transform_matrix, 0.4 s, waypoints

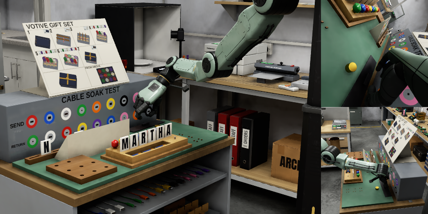R 717 -235 58, 38 -4 -92, 13 99 1, 31, tips 21 22 130, 21 91 132, 8 53 90, -14 48 80. Base. Camera -462 1568 627, 51 -83 -24, -85 -52 1
matrix: -0.917 0.127 0.379 0.717 0.120 0.992 -0.043 -0.235 -0.381 0.006 -0.924 0.058; gripper: 0.031; thumb: 0.021 0.022 0.130; index: 0.021 0.091 0.132; middle: 0.008 0.053 0.090; ring: -0.014 0.048 0.080
base: 0.000 0.000 0.000

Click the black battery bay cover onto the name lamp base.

matrix: -0.914 0.127 0.385 0.719 0.118 0.992 -0.047 -0.236 -0.388 0.002 -0.922 0.025; thumb: 0.022 0.022 0.130; index: 0.022 0.091 0.131
